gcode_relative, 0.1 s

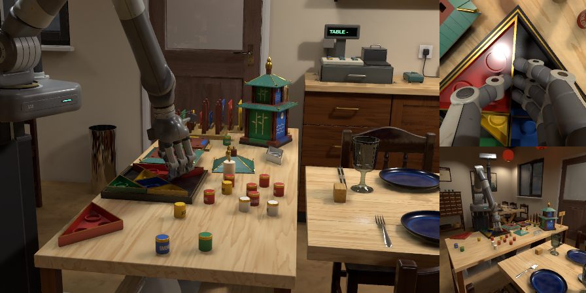R 451 247 39, 6 20 -98, 95 -31 -1, 0, tips 0 -13 175, 30 9 178, 0 9 178, -30 8 178. Base. Camera 1417 -949 515, -54 80 -25, 83 56 2

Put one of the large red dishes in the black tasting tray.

G91 G1 X0.0 Y0.0 Z0.0 A0.0 B0.0 C0.0 S5.0
M100 (thumb) 0.0 -2.0 0.4
M100 (index) 0.0 1.5 0.4
M100 (middle) 0.0 1.6 0.3
M100 (ring) 0.0 1.6 0.4
